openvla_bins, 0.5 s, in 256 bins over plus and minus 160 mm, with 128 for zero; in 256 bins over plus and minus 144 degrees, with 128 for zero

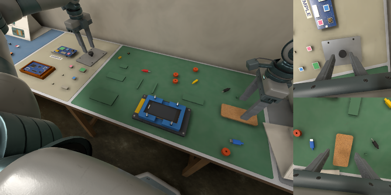R 384 37 536, 0 61 79, 35 -74 58, 86. L -337 -289 792, 0 61 79, 46 -70 54, 48. Base. Camera 513, 0 -61 -79

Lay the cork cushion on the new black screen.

129 135 137 128 128 128 172 128 128 128 128 128 128 96 128 128 128
